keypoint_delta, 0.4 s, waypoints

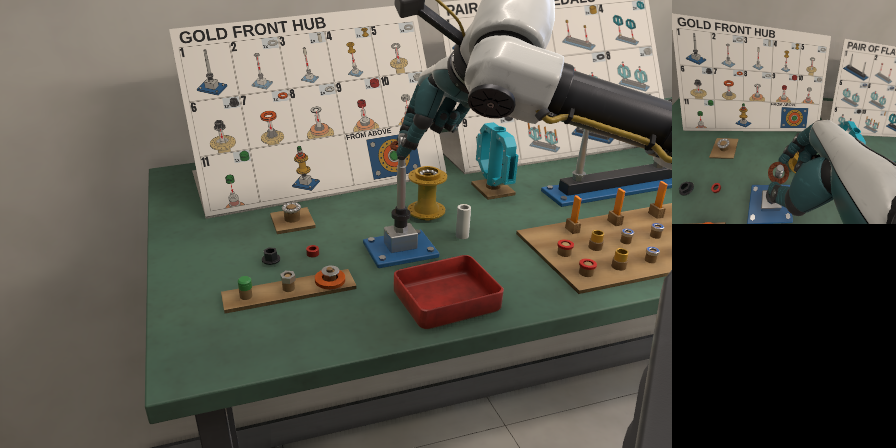R 77 301 732, -46 89 5, 10 0 100, 14, tips 15 26 124, 16 66 125, 7 43 71, -10 40 63, -21 39 56. Base. Camera 458, -2 50 87, 100 4 0

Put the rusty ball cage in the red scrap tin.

R507466470515506506510506479t501510498i501491498m500500496r500500496l500500497 B500500500
